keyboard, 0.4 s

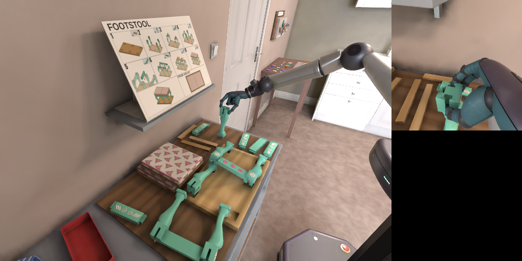R 164 474 925, -48 80 -35, -75 -17 64, 32, tips 13 21 124, 25 67 125, 6 69 125, -10 43 56, -22 42 51. Base. Camera 659, 1 55 84, 100 -1 0

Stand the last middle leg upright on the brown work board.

> a1 s2 x15 thumb 1 -1 0
